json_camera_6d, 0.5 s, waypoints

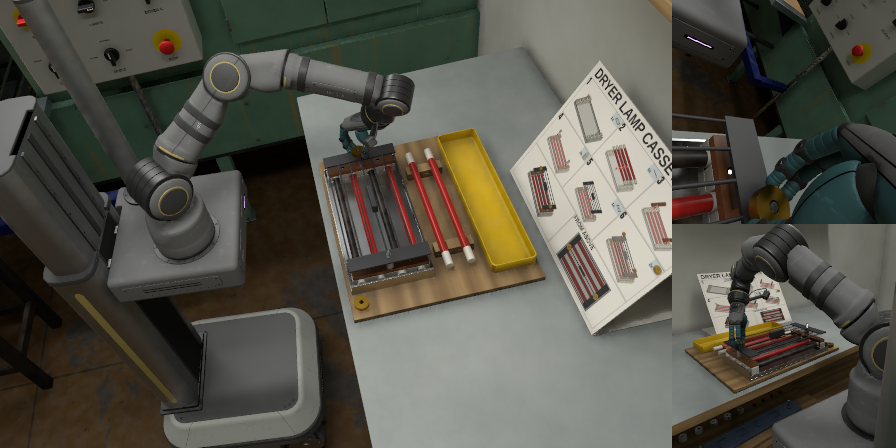R 48 -163 1291, 13 61 78, -77 -43 47, 25, tips 15 20 105, 20 57 105, 6 57 105. Base. Camera 1009, -13 -62 -78
{"arm": {"position": [0.048, -0.163, 1.291], "rotation": [-0.629, 0.659, -0.412, -0.766, -0.435, 0.474], "gripper": 0.025, "thumb": [0.015, 0.020, 0.105], "index": [0.020, 0.057, 0.105], "middle": [0.006, 0.057, 0.105]}, "base": [0.000, 0.000, 0.000]}

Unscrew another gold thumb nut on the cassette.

{"arm": {"position": [0.049, -0.164, 1.292], "rotation": [-0.621, 0.664, -0.417, -0.773, -0.428, 0.469], "gripper": 0.036, "thumb": [0.013, 0.014, 0.105], "index": [0.020, 0.062, 0.105], "middle": [0.006, 0.063, 0.105]}, "base": [0.000, 0.000, 0.000]}
